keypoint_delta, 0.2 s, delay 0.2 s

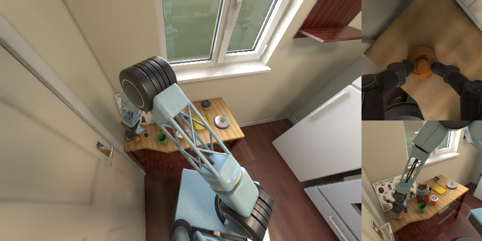R -368 850 474, -25 95 20, 59 -1 81, 27, tips 0 -25 176, 30 103 173, 0 26 178, -30 103 173. Camera 919, 0 80 59, 100 0 0

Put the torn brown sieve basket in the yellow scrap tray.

R501492500489501486509500514t500490500i500520485m500508500r500520485
